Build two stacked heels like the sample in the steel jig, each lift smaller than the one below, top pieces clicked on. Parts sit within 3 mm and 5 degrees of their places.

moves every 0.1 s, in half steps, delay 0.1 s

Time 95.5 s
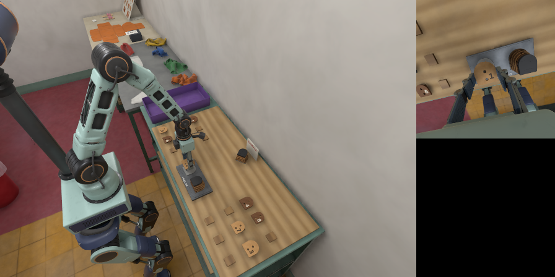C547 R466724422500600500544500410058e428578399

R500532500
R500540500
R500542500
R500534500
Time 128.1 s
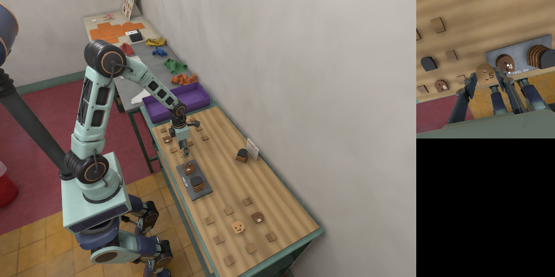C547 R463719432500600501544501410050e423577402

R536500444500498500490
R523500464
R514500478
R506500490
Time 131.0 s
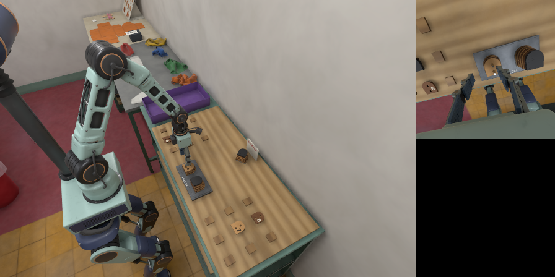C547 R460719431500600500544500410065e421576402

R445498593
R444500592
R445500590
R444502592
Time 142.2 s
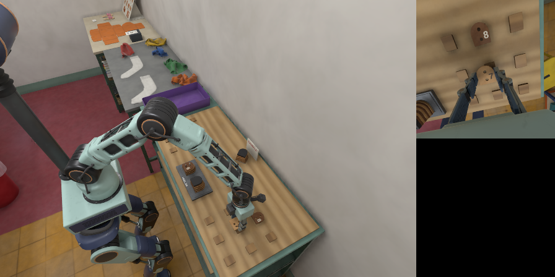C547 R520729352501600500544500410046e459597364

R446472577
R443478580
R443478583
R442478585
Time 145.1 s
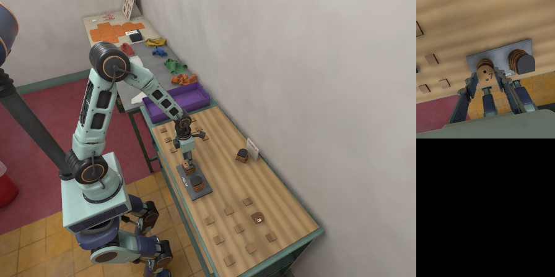C547 R466722421500600500544500410046e427578399

R500522500
R500524500500500500512
R500516500
hold
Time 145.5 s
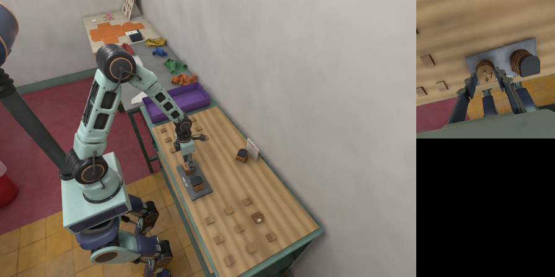C547 R466727421500600500544500410058e430580401

hold
R500496500500500500503
R500484500
R505470497
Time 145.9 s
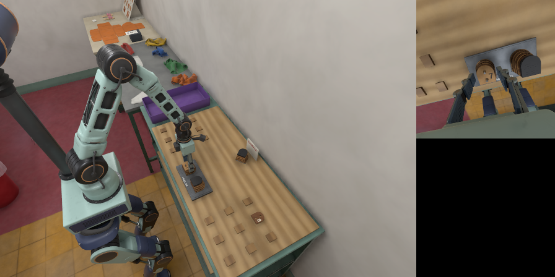C547 R466726421500600500544500410061e429579400

R528462477
R555464455
R574480440
R582494434
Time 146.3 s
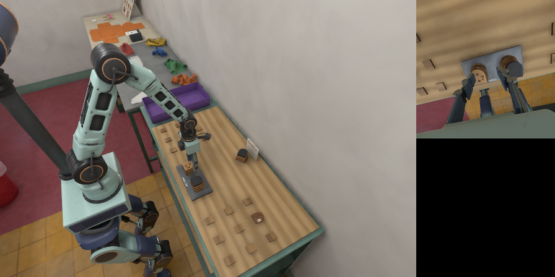C547 R477718413500600500544500410061e430577393

R586502429
R583504429500500500500
R586506429
R586510429
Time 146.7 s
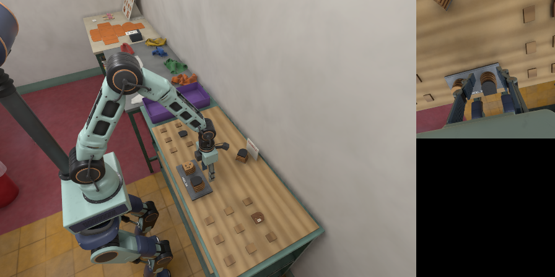C547 R496719397499600500544500410061e441582386

R585516431
R585520431e554540475
R585522431e554546475
R583524432e552548471
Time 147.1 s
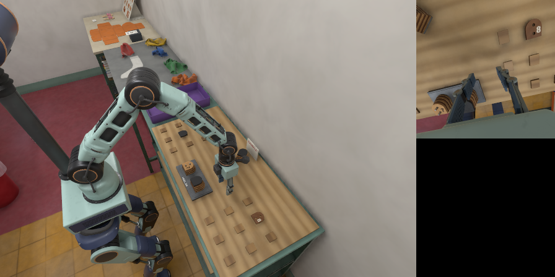C547 R515723382499600500544501410061e454591380

R585524431
R585524431
R579524434
R575522438
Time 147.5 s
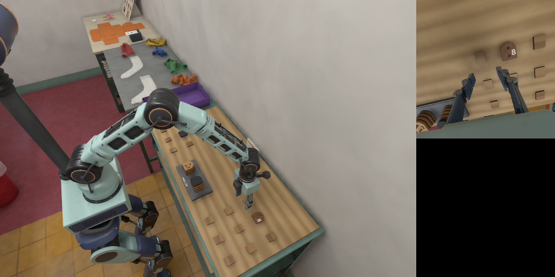C547 R533728367499600500544501410061e465604372

R566520446
R553516458
R535510472
R521506482
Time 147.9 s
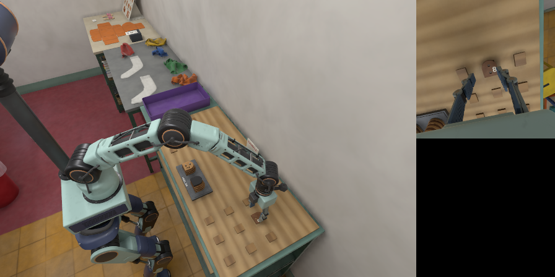C547 R545732357499600500544500410061e472616366

hold
hold
R502498501
hold
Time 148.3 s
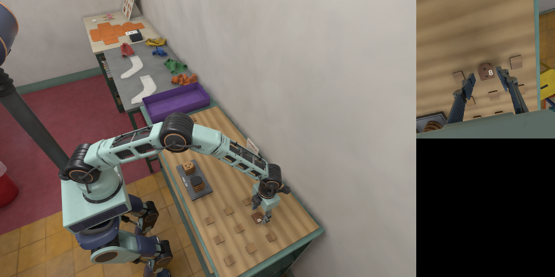C547 R546732357500600500544500410061e472617366

R500502500
R500512500
R500522500
R500524500
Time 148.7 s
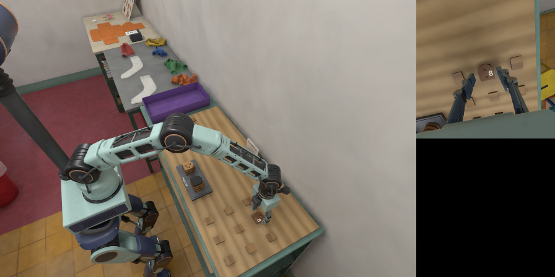C547 R546734357500600500544500410061e473618366

R500520500
R500510500
R500502500
R500500500500500500481
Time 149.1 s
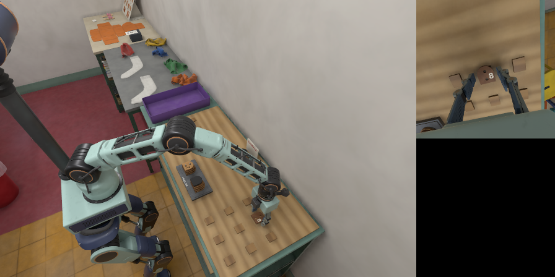C547 R546737357500600500544500410061e473620366

hold
hold
hold
R499498502
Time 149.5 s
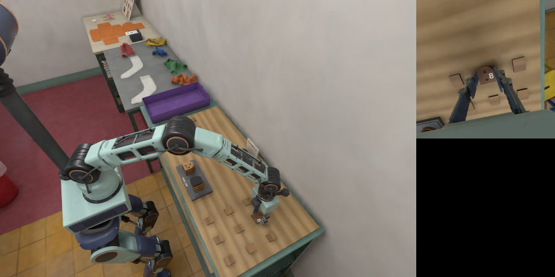C547 R546737357500600500544500410045e473620366

R499486502
R493470505500500500496
R472460523
R446458546
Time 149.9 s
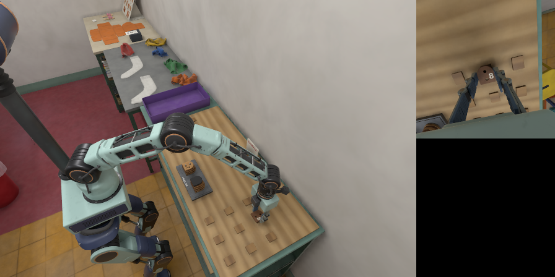C547 R544732359500600500544500410044e471614367

R430464561
R422474567
R421482569
R420482570
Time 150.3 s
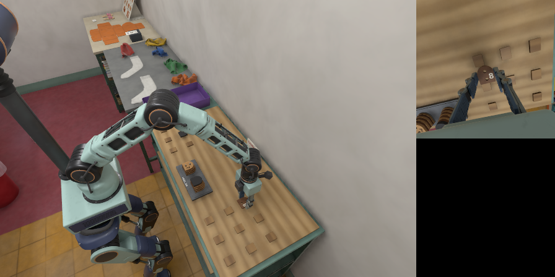C547 R527725373501600500544499410044e460598375

R420480570
R420480570
R420482570
R418484572
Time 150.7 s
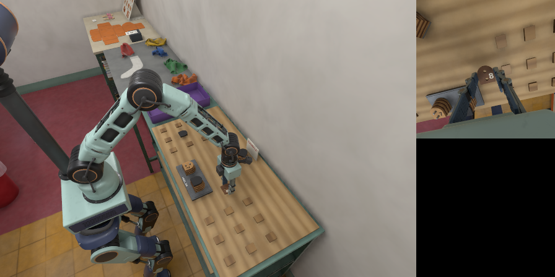C547 R509721389501600500544499410044e449587383

R417488571
R417492571
R420494570
R420496570
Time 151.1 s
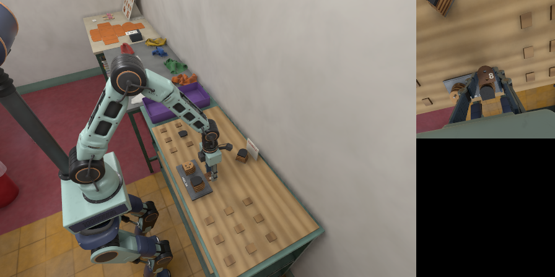C547 R491719405500600500544500410044e438581390

R422498567
R426500566
R437500557
R452500543500500500490
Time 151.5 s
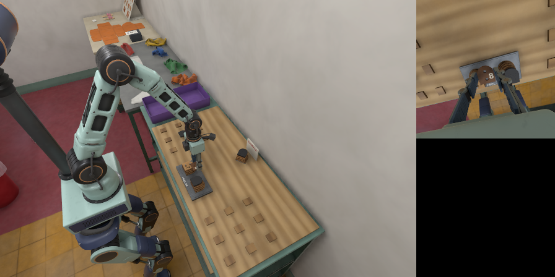C547 R474719419500600500544499410044e429577396

R468500528
R480500517
R491500508
hold
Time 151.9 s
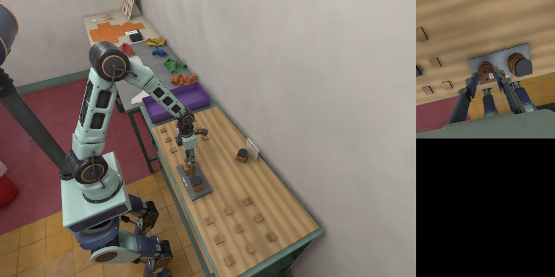C547 R469719423500600500544499410044e426577398

R500500500502498501500
hold
hold
hold
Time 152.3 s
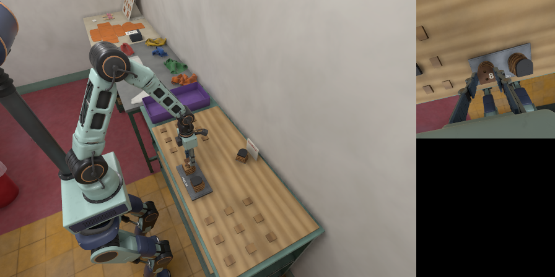C547 R469719423500600500544500410044e427577398

R490504496
R483510493
R485512492
R493512496
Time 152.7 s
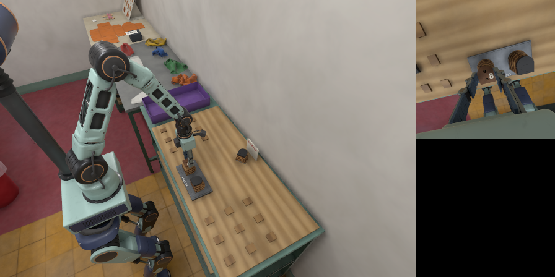C547 R467721422500600500544500410044e426577398

R497512497
R500512500
R500516500
R500516500500500500512
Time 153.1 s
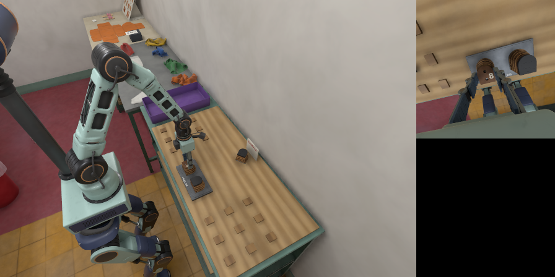C547 R466724421500600500544500410044e428578399

R500510500
hold
hold
R500498500500500500505
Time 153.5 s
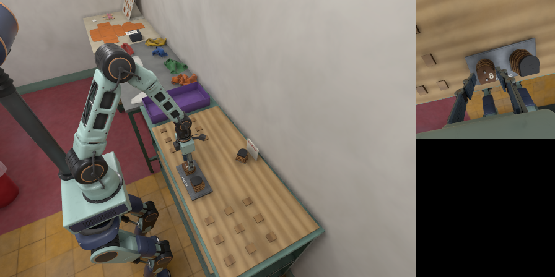C547 R466725421500600500544500410056e429579400

R500488500
R499476504
R494472532
R490474563
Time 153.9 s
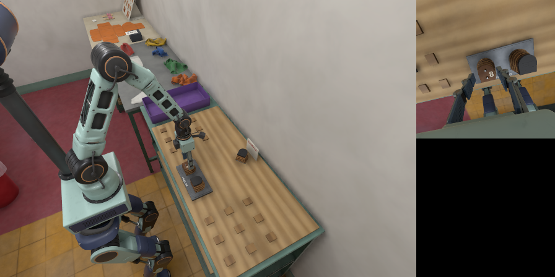C547 R466721424500600501544501410061e426577399

R484486585
R484498595
R482506599
R481512598
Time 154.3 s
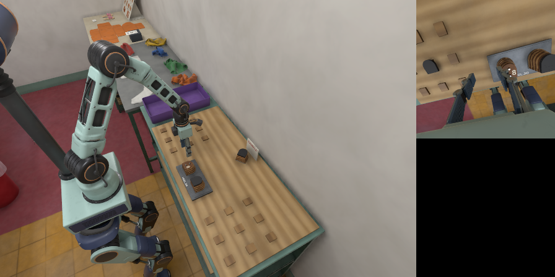C547 R462719445500600500544500410061e423580409

R482518596e488532559
R484522597501500498500e487538560
R482524596
R482526593
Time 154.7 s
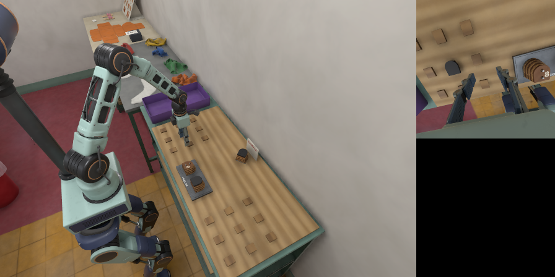C547 R458724466500600499544499410061e420589422

R484528587
R486526583
R488520569
R491516553
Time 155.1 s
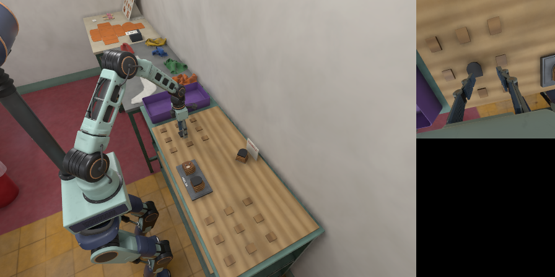C547 R454729484500600499544499410061e419598432

R495510536
R497506521
R498502509
hold
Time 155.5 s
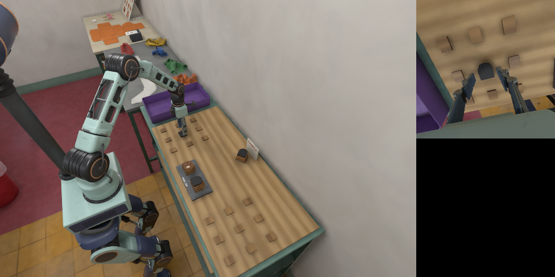C547 R453731489500600500544500410061e418602435

R500500500
hold
R500502500
R501514498
R503526500
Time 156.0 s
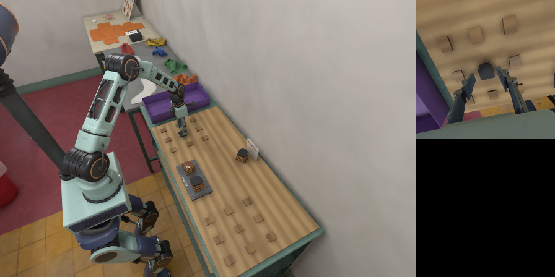C547 R453732489500600500544500410061e419602435

R503528500
R500522500
R500512500
hold
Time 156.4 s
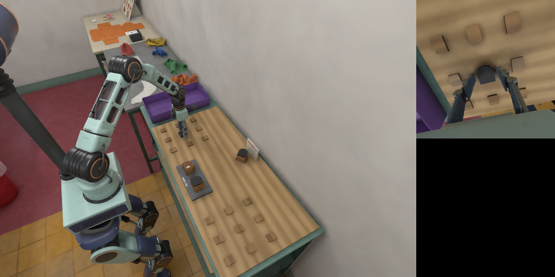C547 R453737489500600500544500410061e420605437

R500500500
R500500500500500500481
hold
hold
hold
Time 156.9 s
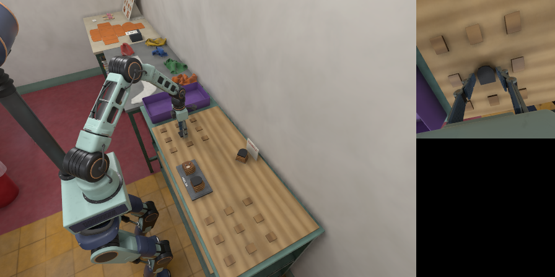C547 R454737489500600500544500410050e420605437

hold
hold
R498498499500500500496
R498488499
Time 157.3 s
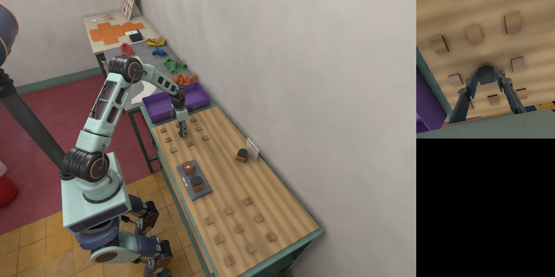C547 R453737489500600500544500410045e420605437

R501474496
R507460474
R512454447
R519458424
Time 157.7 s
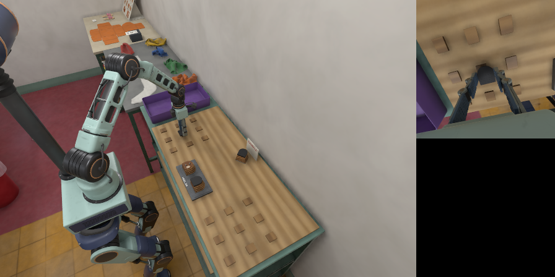C547 R455729484500600501544500410045e419598432

R521468409
R522474405
R522474405
R522476405
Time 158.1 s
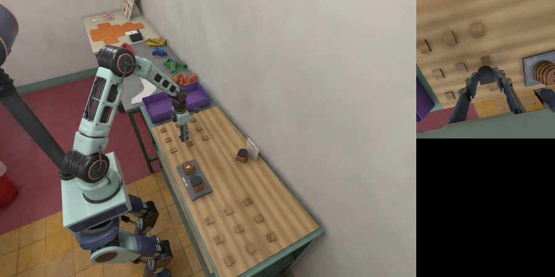C547 R460723463500600501544501410045e421587419

R522482405
R522486402
R522488402
R521492409
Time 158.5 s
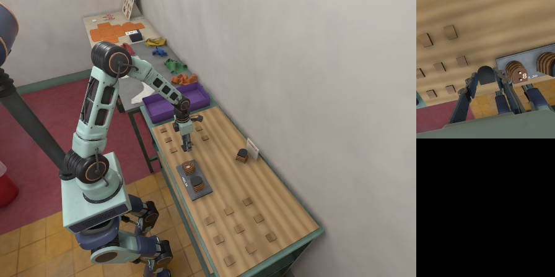C547 R465719442500600501544501410045e424580407

R519498418
R515500431
R512500447499502502490
R508500464
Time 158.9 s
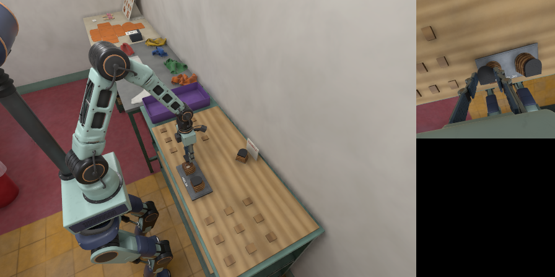C547 R469719426500600501544501410044e426577399

R506500478498500499500
R504500490
R500500497
hold
